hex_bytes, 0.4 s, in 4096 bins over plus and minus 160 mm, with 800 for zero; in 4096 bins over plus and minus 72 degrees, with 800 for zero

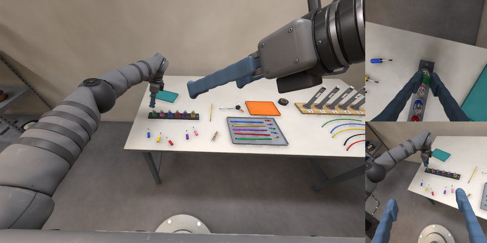R 80 159 251, -45 69 57, 86 16 49, 124. L -181 519 613, -27 96 -1, -1 1 100, 13. Camera 625, 0 74 67, 100 0 0

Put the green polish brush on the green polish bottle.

8008008008008008000007B57FE902800800800FF5
